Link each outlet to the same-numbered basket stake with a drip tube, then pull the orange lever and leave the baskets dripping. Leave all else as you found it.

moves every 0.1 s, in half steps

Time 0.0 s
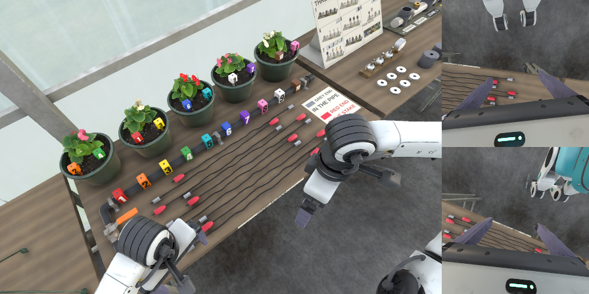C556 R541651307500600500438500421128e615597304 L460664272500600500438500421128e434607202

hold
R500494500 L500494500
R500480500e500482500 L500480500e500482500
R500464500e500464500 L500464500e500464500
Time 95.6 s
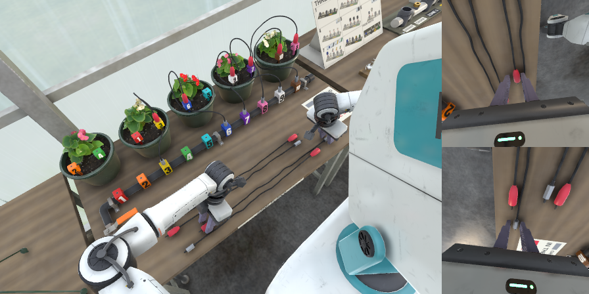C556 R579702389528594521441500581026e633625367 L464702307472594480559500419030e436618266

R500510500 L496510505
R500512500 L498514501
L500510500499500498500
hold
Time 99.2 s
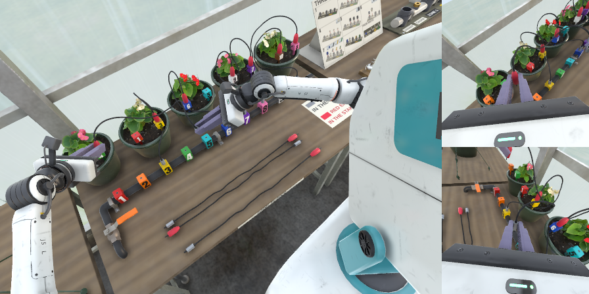C556 R458661375419558495489493599013e588634377 L388642351492557582599513501017e423617227

R408558493490510531500 L420512549532482491500
R428570496492510530500 L435530547531482489500
R450578497491510528500 L451544543529482490500
R471570498493508523500e497556474 L475546529523486491500
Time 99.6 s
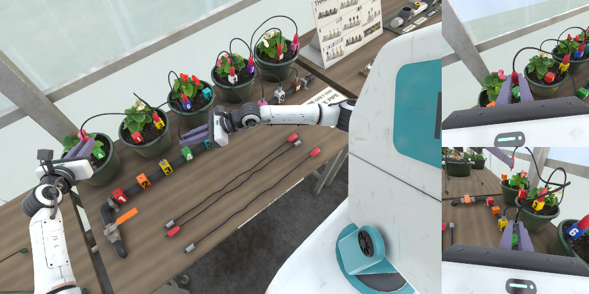C556 R443676374408539497496499600013e580649371 L375649360484539591599503516017e425627235

R489552502496506516500 L493540516516490495500
R498528501 L502522508508494498500
R500512500501502502500
hold
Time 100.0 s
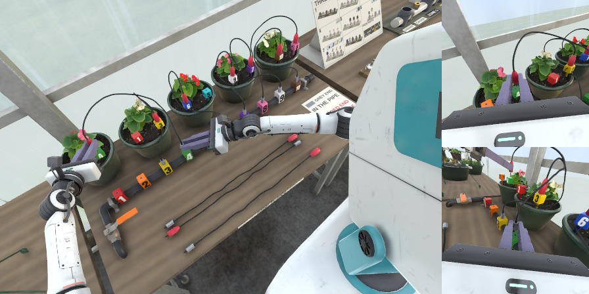C556 R442681374406534499499499600013e581654368 L375653362482535592598500520017e426632235

hold
hold
hold
R502508503498498501500 L496504498501502502500
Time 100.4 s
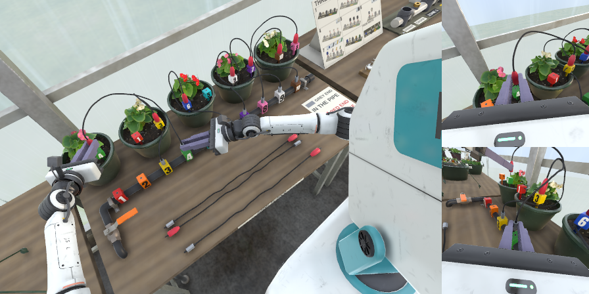C556 R442681374406534499499499600013e581655368 L375652362482535592598500519017e426632235

R502516508 L491508496503502501500
R501516509 L494514497
R500514504 L497514499
R498510501 L498512501
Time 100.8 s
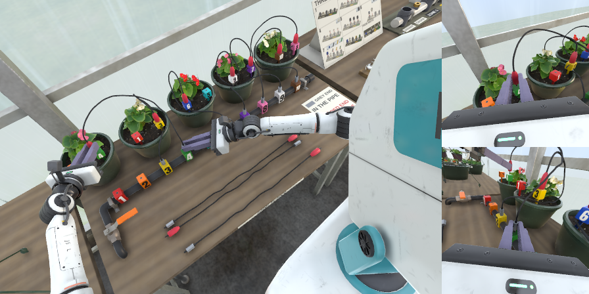C556 R443684375406534498498500600013e581654369 L374655361482534592598500519017e426634235

R497512499 L499510503
R499516498 L501512502
R502522499 L502516499
R502522499 L502518499
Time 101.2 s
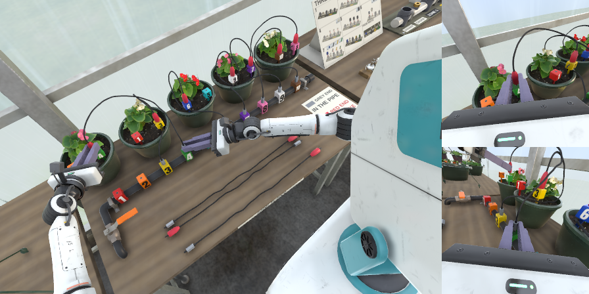C556 R443685375405532498498500600013e580655368 L374656361482532593598500519017e426635236

L500516500
R502522499499500494500 L500516500
hold
hold
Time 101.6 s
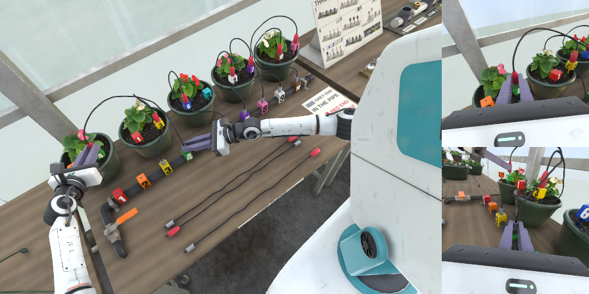C556 R443685375405532499498500600013e580655368 L374656361482532593598500519017e427636236

R502540499 L501540497
R504558500 L500562496
R507574500 L500570496
R507586500 L501582495
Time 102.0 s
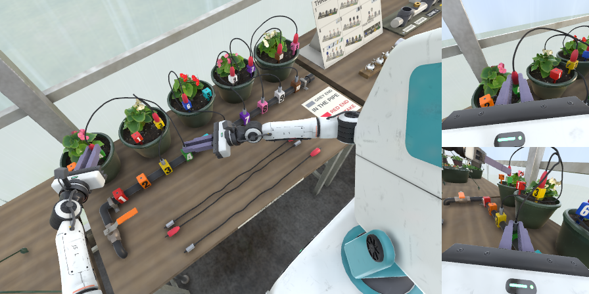C556 R443686375404527499499499600013e581657367 L374658361481527594598501520017e428640236

R507586500 L501584495
R505580501 L498582497
R503562501 L496562500
R500538500e496474516 L497542502
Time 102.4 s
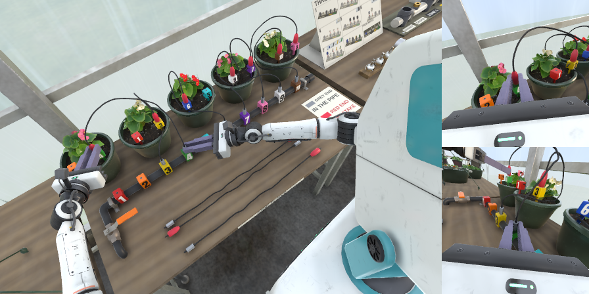C556 R443687375404528499499499600013e580657367 L374658361481528594598501520017e428640236

R500520500 L498524504
R498504501 L499510503
R498502501 L499506503
R500500500
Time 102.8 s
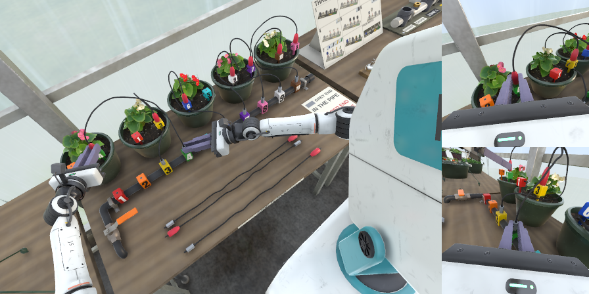C556 R443687375406534498498500600013e580654369 L374658361482533593598500519017e427636236

L500506500
hold
L500510500
L501530497
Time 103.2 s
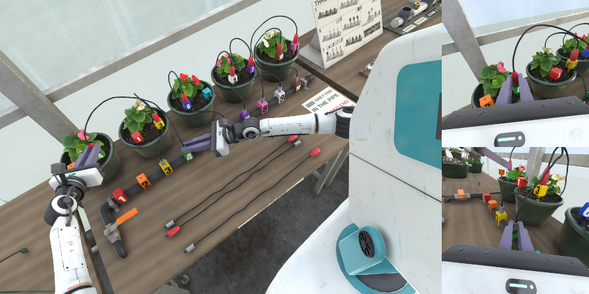C556 R443687375406534498498500600013e580654369 L374658361482533593598500519017e427636236

L501554495
L501572495
L500586493
L500586493
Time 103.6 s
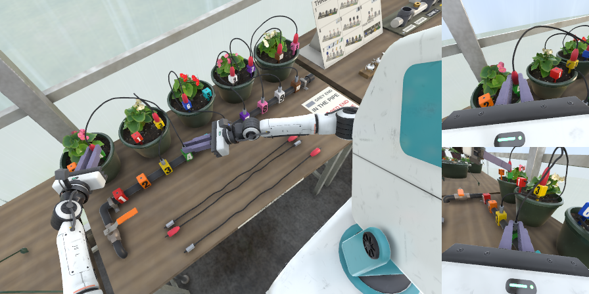C556 R443687375406534499499500600013e579654369 L374659361481527594598500519017e428640235

L500580493
L501558495
L501536497
L500518500e491470505
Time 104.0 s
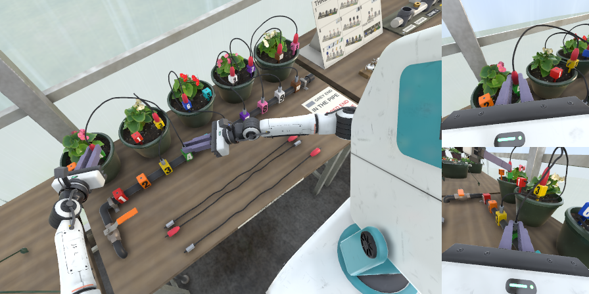C556 R443687375406534499498500600013e580654369 L374659361481529594598500519017e427639235

L501502502
L500498500
hold
hold
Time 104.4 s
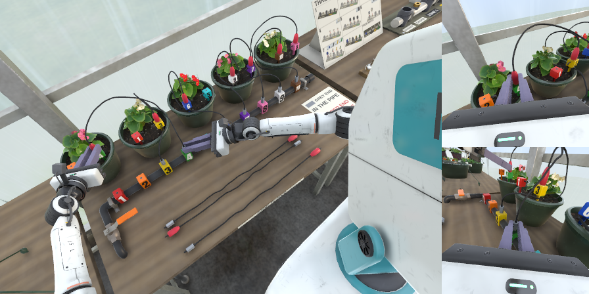C556 R443687375406534498498500600013e580654369 L374659361482533593598500519017e426636236

R500500500500500500517 L502498499500500500510
L502498499500500500509
hold
hold
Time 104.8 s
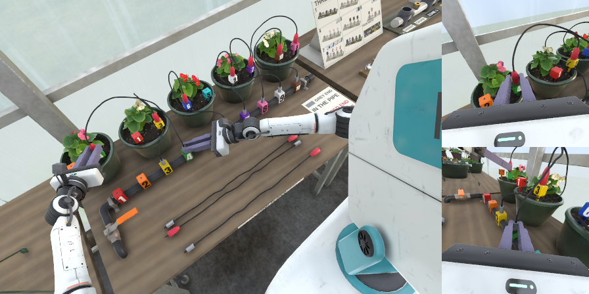C556 R443687375406534498498500600021e580654369 L374658361482533593598500519027e426635236

hold
hold
R511498498 L501498490
R530492499 L504492472
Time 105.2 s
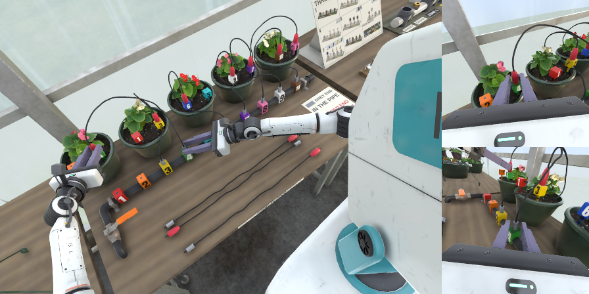C556 R443686375406534498498500600030e581654369 L374658361482534593598500519026e426635235

R543486503501498497500 L509488460497502502500
R548482502503496489500 L515488459490506503500
R552482502505494481500 L523490461481512507500
R559486505508492474500 L533498458474516511500
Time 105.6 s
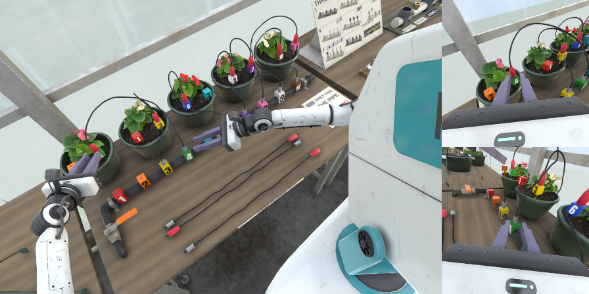C556 R454683376409541497496498600030e590649372 L377656352485540590599504514026e424631225

R564490507511490471500 L539504456470518513500
R567490507510488469500 L542508457469518511500
R568492509510488469500 L544512460468518512500
R568494509510490469500 L548516463468518512500
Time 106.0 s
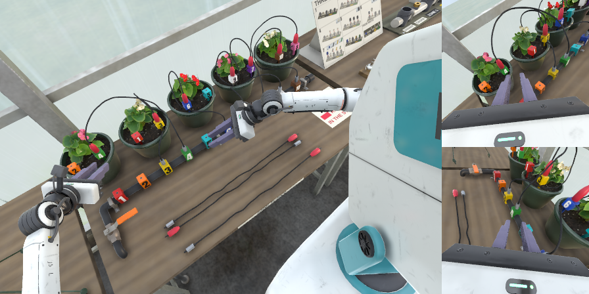C556 R470680378423563494486492599030e597639376 L388658341492561579599517497026e424624220

R568496509510490469500 L549518465468518512500
R569496511510490469500 L547518466469518511500
R570496513510490469500e513460506 L548520467469518511500
R572498512511490468500e510462506 L548522467468518512500
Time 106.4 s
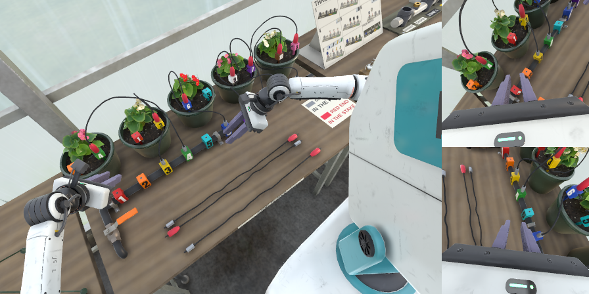C556 R486679380440580495476489596030e601631377 L398662334495577563595523479026e423619219

R572498512511490468500e509468504 L549524469468518512500
R571500514510490469500e506470503 L547524470468518512500
R571500514510490469500e504472502 L547524470469518511500
R572500516510490469500e505478501 L547526470469518511500
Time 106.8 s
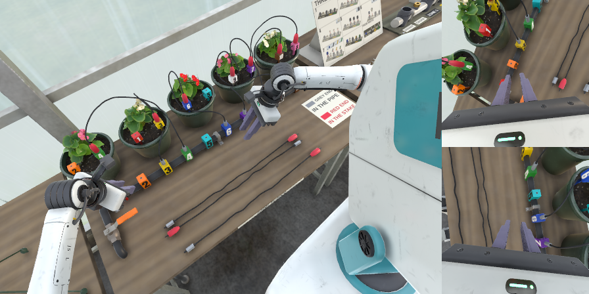C556 R502679383461592498466488593030e603624378 L409667327495590544589524461026e423616223

R573502513510490469500 L546526471468518512500
R573504513510490469500 L544528472468518512500
R572504516511490468500 L544528472469518511500
R572506516511490468500 L544530472469518511500
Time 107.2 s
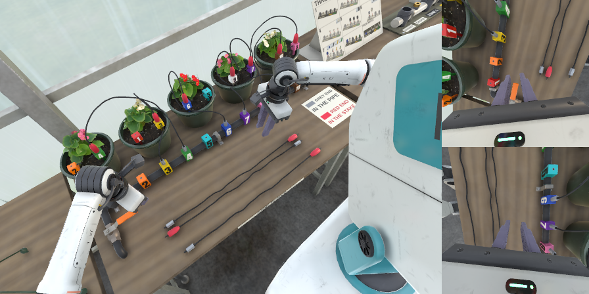C556 R518680386483599503456489589030e604620378 L418673320490597523580521443026e424614229

R572506516511490471500 L542530473468518512500
R572510516511492471500 L540530474468518512500
R572514516510492469500 L539532472468518512500e509488548
R569516515511490468500 L538534473469518511500
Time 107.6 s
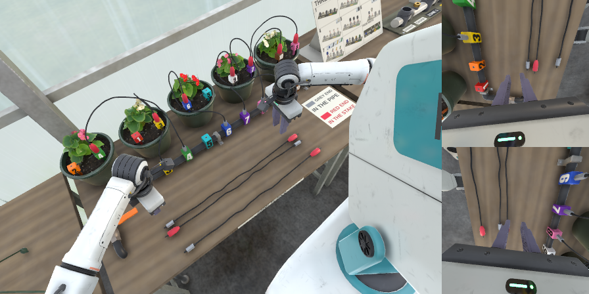C556 R534682390505599511448494585030e605619378 L427680314483598500569513429026e425612239

R566520515510490469500 L534536475469516511500
R561526513511490471500 L529538478470516513500
R548528511508492474500 L522532482476514510500
R534524506505494481500 L515526486481510507500
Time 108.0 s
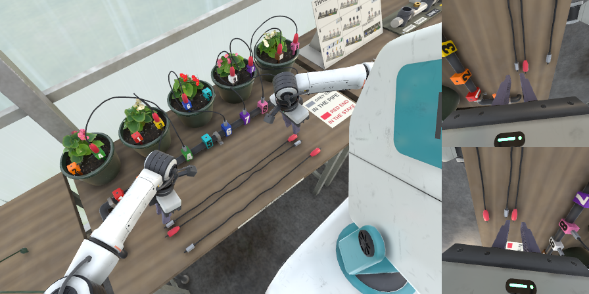C556 R546688392524595518442499581030e605619378 L433688310474595483560502420026e428613249

R518516503505496488500 L508516490489506504500
R507508500
L502502499
hold
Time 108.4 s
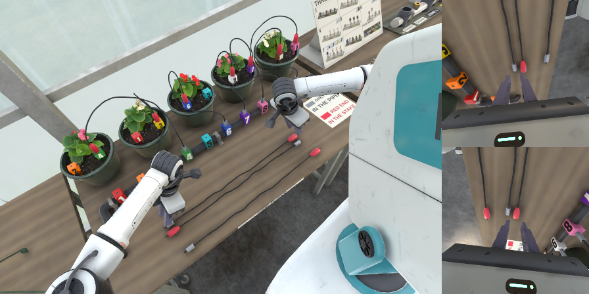C556 R548689392527594520441500581030e604620378 L434689309472594480558501419026e429613252

hold
hold
R498526504500502500500 L499526505499500498500
R496552505 L500552507
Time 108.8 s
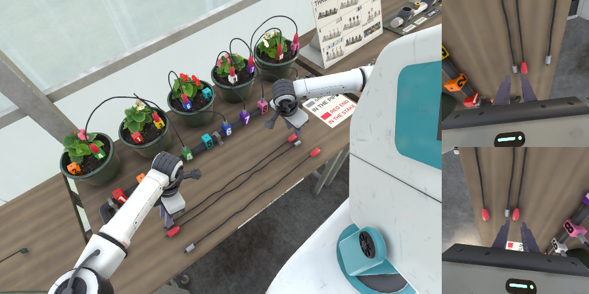C556 R547693393528594520442500581030e604621378 L434693309473594480559500419026e429615252

R497562502 L500560504
R498552501 L499552503
R498530501 L498532504
R496512505 L497512506500500500500
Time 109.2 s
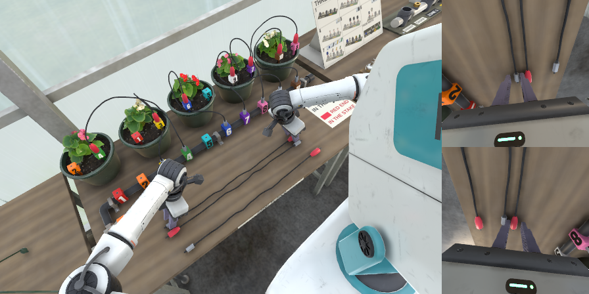C556 R547702393528594520441500581030e602625378 L434702310473594480559500419026e430620254

R498512504 L497508506
R500514500 L499512503
R500508500 L499510498
hold
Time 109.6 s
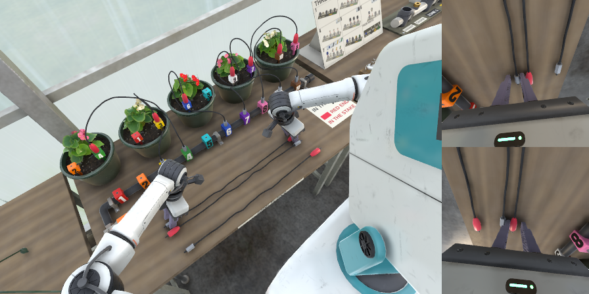C556 R547703394528594520442500581030e602626378 L433704311473594480558500419026e430621255

hold
R500504500500500500470 L499504498500500500474
hold
hold
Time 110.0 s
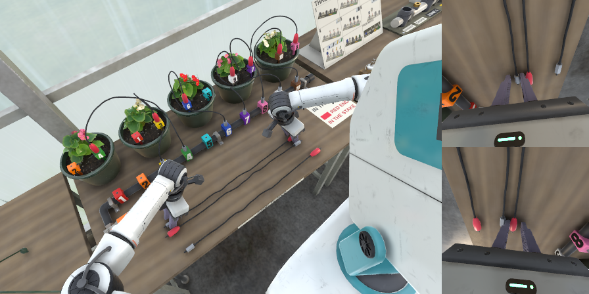C556 R547703394528594520442500581030e602626378 L433704311472594480558500419026e430621255

hold
hold
hold
hold
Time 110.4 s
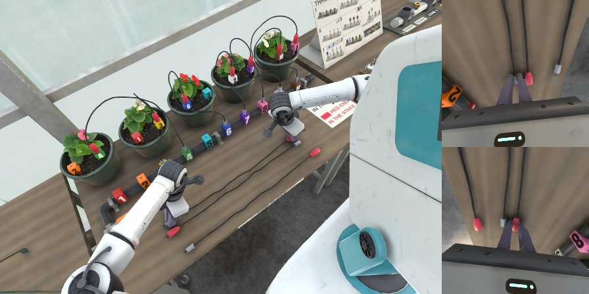C556 R547703393528594520441500581017e602626378 L433704311473594480558500419013e430621255

hold
R488480500500504507500 L497486502506494499500
R476454498496506514500 L492468502514490496500
R458428492494508522500 L490446503524484493500
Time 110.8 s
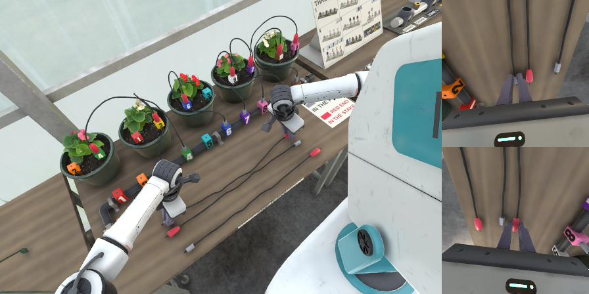C556 R543697393521596518444497583017e603624378 L432699311475596486563505422013e429619252

R443418489493512527500e505466501 L486436504529480495500
R430420487494512529500 L481434507531478494500
R421426488494512529500 L477434509531478494500
R414432488494512529500 L477436511531478494500
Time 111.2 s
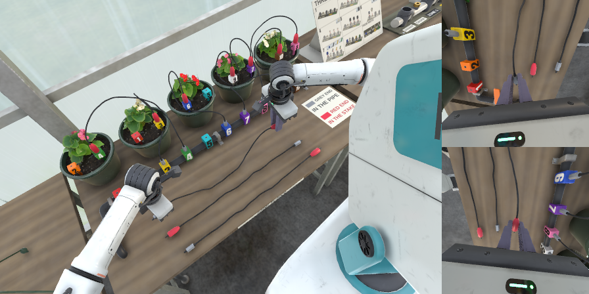C556 R527680391501599512454490588017e602618378 L428684313481598506575519437013e425615237

R411436487494512529500 L472436512531480494500
R407440487494512529500 L469438514531480494500
R404444486492512530500 L467438515531478494500
R401448486493512532500 L463440517529478495500
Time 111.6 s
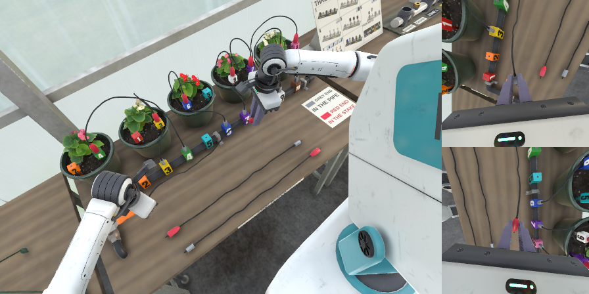C556 R506667388480598507465486593017e594616379 L421670316483595526585527455013e423612225

R400450487495512531500 L459442517529478495500
R399454485495512531500 L456444519531478494500
R397456486495512531500 L452446521531480494500e502494464
R397458486495512531500 L449452523531480494500
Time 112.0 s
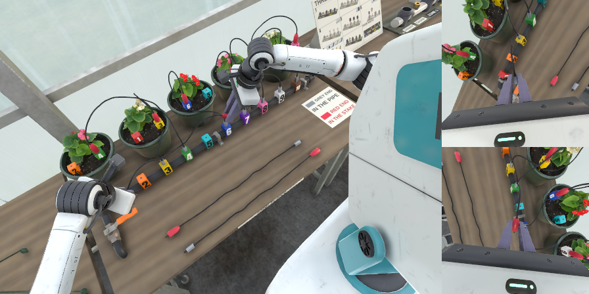C556 R484656384459591506477483596017e585615378 L411658320482588544592531476013e424612217

R395462487495512531500 L446456527532478495500
R394466485495512531500 L440464528532478495500
R394468485493512532500 L437474530531478494500
R393470488493512532500 L435490531531478494500
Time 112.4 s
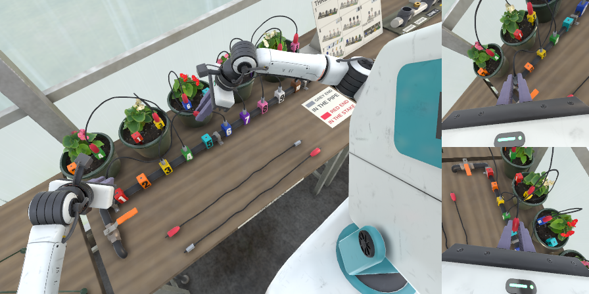C556 R463650382442582506488484598017e574616377 L399651326478578558596529497013e424613214

R393472488495512531500 L438508532532478495500
R392476486495512531500 L445528530532478495500
R392480486495512531500 L457544525532478495500
R392484486495512531500 L470554520532478495500
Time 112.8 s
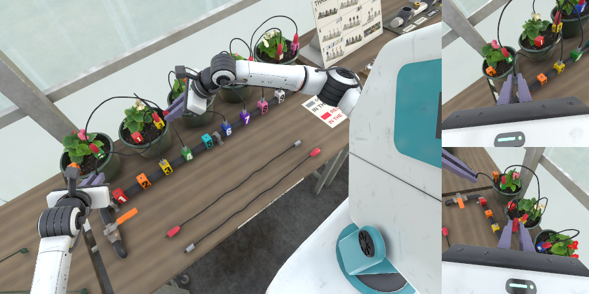C556 R440644379426567509500488599017e562619372 L387657332470564571595523519013e424619212

R391488487495512531500 L483560515532478495500
R393498488495512531500 L492564510532478495500
R396508489495512531500 L499564505531478494500
R404522491494512529500 L505560504531480494500
